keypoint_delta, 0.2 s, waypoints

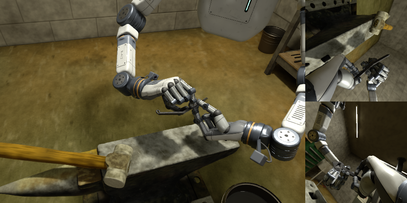R 128 419 389, 69 34 -64, 38 -92 -7, 1, tips 18 33 107, 19 53 108, 6 45 63, -10 43 56, -22 42 51. L 149 434 414, -63 -35 70, 47 -88 -2, 4, tips 15 -33 124, 19 -52 126, 5 -51 124, -10 -41 58, -22 -41 53. Camera 539, 4 71 70, 100 -6 0

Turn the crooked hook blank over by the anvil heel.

R500499500498506500501498499t500498500i500502500m500499501r501499500l500500500 L500500501497504499502496499t501476490i501516493m500509495r500499498l500499498
